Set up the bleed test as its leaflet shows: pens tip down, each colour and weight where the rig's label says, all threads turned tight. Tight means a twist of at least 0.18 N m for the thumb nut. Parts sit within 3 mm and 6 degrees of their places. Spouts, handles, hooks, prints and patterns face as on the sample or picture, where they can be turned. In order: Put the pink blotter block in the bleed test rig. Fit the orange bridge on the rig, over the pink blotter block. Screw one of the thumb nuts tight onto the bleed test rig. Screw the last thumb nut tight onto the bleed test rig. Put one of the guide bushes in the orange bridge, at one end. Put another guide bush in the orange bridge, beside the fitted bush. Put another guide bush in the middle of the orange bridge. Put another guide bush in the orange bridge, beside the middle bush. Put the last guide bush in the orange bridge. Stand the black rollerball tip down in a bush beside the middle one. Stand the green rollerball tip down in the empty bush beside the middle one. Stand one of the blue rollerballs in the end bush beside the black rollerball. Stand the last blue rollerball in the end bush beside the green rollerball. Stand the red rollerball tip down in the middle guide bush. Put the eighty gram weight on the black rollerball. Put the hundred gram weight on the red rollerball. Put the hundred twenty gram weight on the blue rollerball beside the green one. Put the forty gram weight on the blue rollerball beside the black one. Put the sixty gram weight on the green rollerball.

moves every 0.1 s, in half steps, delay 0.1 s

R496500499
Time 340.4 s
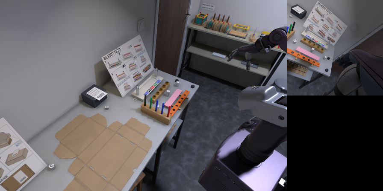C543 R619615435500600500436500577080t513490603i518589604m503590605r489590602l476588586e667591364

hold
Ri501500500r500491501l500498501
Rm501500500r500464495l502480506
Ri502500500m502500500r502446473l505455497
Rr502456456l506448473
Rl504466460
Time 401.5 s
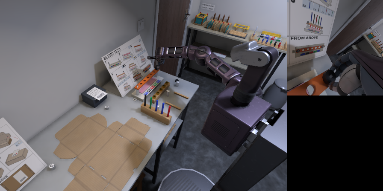C543 R530682523500600500512500599015t507526603i521556605m505551604r491535547l482535543e585622465

hold
Rt512522492i497486495m500494497r500501500
Rt504508498i499495499m499498499r500499500
R491498496t499499500i500501500m499501500
Rt500497500i500503500m500503500
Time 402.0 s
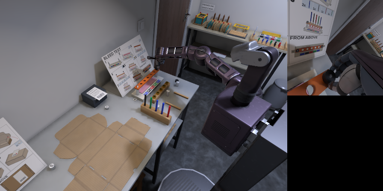C543 R530682523500600500512500599016t507525604i521556606m504551604r491535547l482535543e584622465

Rt501496500i500505500m500505500
Rt505493501i500507500m501509501r500500501l500498502
R497498495t507493501i500503500m501509501r500499505l500499502
Rt505496501i499500500m501508501r500499504l501498504
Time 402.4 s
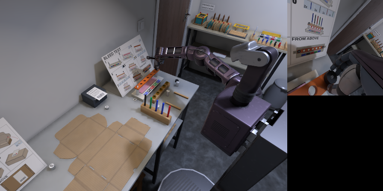C543 R529682523500600500511500599029t508519604i521562606m504559604r492535548l482534544e584623465

Rt503499500m501502501l500499502
Rt501501500m500499500r500500504l500500501
R500498498502494500500t500502500i500499500m500499500r500500504l500500504
R500498498502470500500m500498500r500500502l501500502
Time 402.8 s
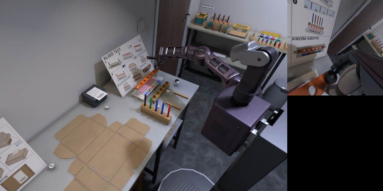C543 R529682523500600500511500599032t512517604i520561606m505562605r492534553l481533546e584622465

R500498498500440500500t500501500r500500502
R503498496500424500500l500500501
R501498496500420502500t500501500i500499500
R499498496500420502500t501506499i500496499m500498499r500500499l500500501
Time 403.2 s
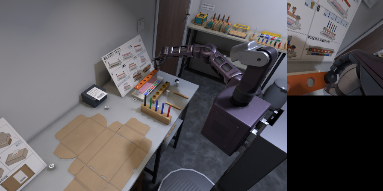C543 R530682523500600500471500596030t512518605i520561606m505561605r492534555l482533549e593621468

R498498498500424500500t500501500i500499500m500499500r500501500
R500498498502452500500m500499500r500500501
Rr500500501
R501498496500496500500
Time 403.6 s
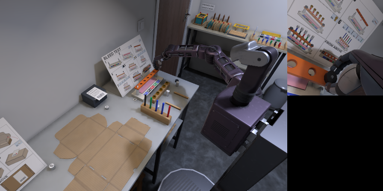C543 R529682523500600500434499575027t513520604i520559605m505560605r492534556l482533550e601624471

Rt500505500i500494500m500495500
hold
R498500498t500505500i500499500m500495500
Rt500505499i499496499m500498499
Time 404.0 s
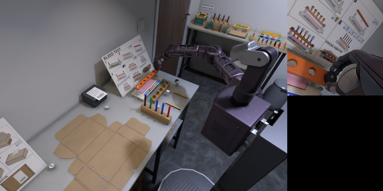C543 R529682523500600500434500575023t513521605i520557606m505557606r492534556l482533550e601624471

Rt502517495i498490497m500493497r500500498l500500499
Rt503527489i498485495m499488494l501500498
Rt502522492i499488496m499490496r500500497
Ri499487496l501500498
Rt502522492r500500498l500500498
Rm500490496r500500498l500500498
R501498496500504500500
R501498496500522500500t502524491i497487496r500500498l500500498
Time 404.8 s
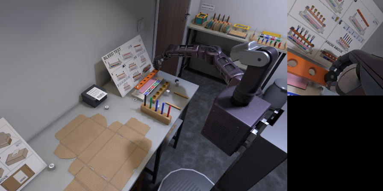C543 R529682523500600500434500575019t513523604i521556605m504556605r492534552l482533546e601624471

R501498496500540500500i497486496m500489496r500500498
R500498498500552500500t503524491r500500498l500501498
R500498498500556500500t506525490i497485495m500487495r500500498
R502498498500556500500t509528488i497485495m500486494r500501498
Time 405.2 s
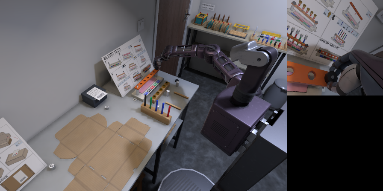C543 R529682523500600500452500588019t509524604i521555605m505556605r492534550l482533544e598622470

R502498498500556498500t511529487i497485494m500484493l500501499
R504498499500556498500t513529487
R501498496500556500500t513529487i497484494m499486494r500501499
R499498496500556500500
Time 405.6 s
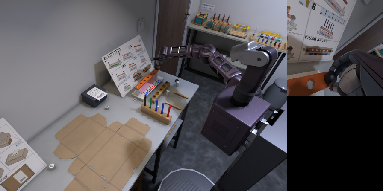C543 R529682523500600500489500599017t506525603i522555605m506555605r492534548l482535543e590621467

R499498496500552500500t516528487i495483494
R499498496500534500500t519528488r499501499
hold
Rt519527487i497482493m499492496
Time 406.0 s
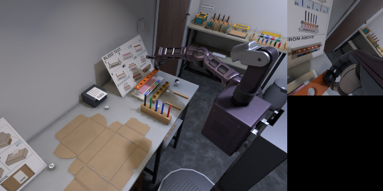C543 R530682523500600500523500597013t505527602i520555605m505551603r492535547l482535543e581624463

Rm500494498
Rt516527487i499482493m500499500
R488498498500498500500t509514495i499490497
Rt499500500i499500500m500501500
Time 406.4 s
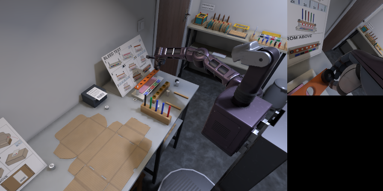C543 R531682523500600500524500597010t508528603i520555605m505546602r491536547l482535543e581624463

Rt500498500i499502500m500503500
Rt500496500i499504500m500505500
Rt503491501i500508500m500511502r500500501l500500501
R489498496t506490501m501514503r500498505l500500503
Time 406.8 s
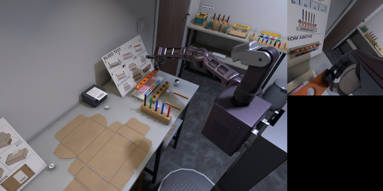C543 R531682523500600500524500597017t506524603i519559605m504550601r491536547l482535543e581624463

Rt506491501i501502500m501514503r500499504l500499503
Rt504497501m502511502r501498504l501498505
Rm501503501r500500504l500499503
Rm500498500r500500504
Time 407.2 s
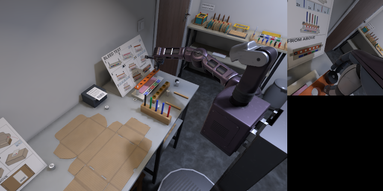C543 R529682523500600500523500597036t512515604i520563606m506566605r492534552l482533547e580624463

Rt500501500l500500501
Rl501499502
Rm500499500
R500496498
R500486498
